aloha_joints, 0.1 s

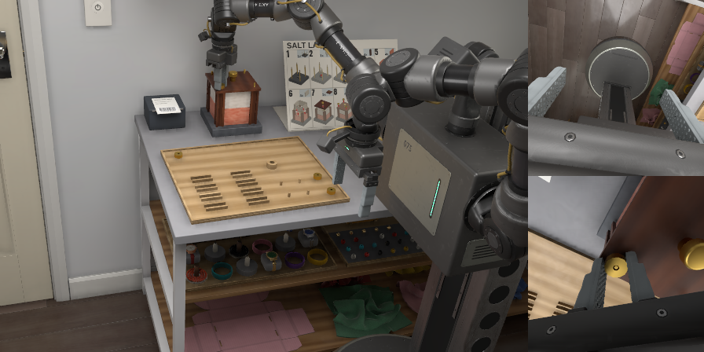R joints -28 130 -11 63 -65 50 128, 389 -742 175, 0 0 -100, -74 -68 0, 24. L joints 161 15 -122 117 -45 56 -164, 370 112 307, 0 0 -100, 0 -100 0, 110. Torso joints 570. Base. Camera 932 1040 982, -32 -79 -52, -94 33 8
[2.816, 0.254, -2.136, 2.042, -0.793, 0.981, -2.871, 1.00, -0.480, 2.261, -0.198, 1.099, -1.143, 0.875, 2.238, 0.22, 0.570, 0.000, 0.000, 0.000]

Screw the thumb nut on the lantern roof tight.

[2.816, 0.254, -2.137, 2.042, -0.793, 0.981, -2.872, 1.00, -0.477, 2.259, -0.194, 1.103, -1.147, 0.871, 2.247, 0.17, 0.570, 0.000, 0.000, 0.000]
